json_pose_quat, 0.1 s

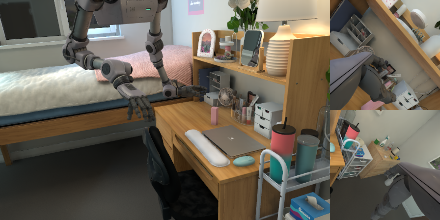R 246 -292 1086, 14 -15 -98, 98 -10 16, 96, tips 15 -12 123, 26 105 124, 5 106 125, -16 106 122, -40 102 103. L 168 467 973, 99 -13 -9, -13 -99 0, 72, tips 15 -3 125, 24 -90 126, 5 -90 125, -15 -91 122, -37 -91 109. Base. Camera 809 -989 1434, -51 79 -34, 85 52 -6
{"right": {"position": [0.246, -0.292, 1.086], "rotation": [0.106, 0.741, 0.663, 0.003], "gripper": 0.096, "thumb": [0.015, -0.012, 0.123], "index": [0.026, 0.105, 0.124], "middle": [0.005, 0.106, 0.125], "ring": [-0.016, 0.106, 0.122], "little": [-0.040, 0.102, 0.103]}, "left": {"position": [0.168, 0.467, 0.973], "rotation": [0.044, 0.736, -0.050, 0.674], "gripper": 0.072, "thumb": [0.015, -0.003, 0.125], "index": [0.024, -0.090, 0.126], "middle": [0.005, -0.090, 0.125], "ring": [-0.015, -0.091, 0.122], "little": [-0.037, -0.091, 0.109]}, "base": [0.000, 0.000, 0.000]}

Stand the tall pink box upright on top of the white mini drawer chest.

{"right": {"position": [0.246, -0.292, 1.065], "rotation": [0.107, 0.741, 0.663, 0.003]}, "left": {"position": [0.168, 0.467, 0.952], "index": [0.024, -0.090, 0.125], "little": [-0.038, -0.091, 0.109]}}
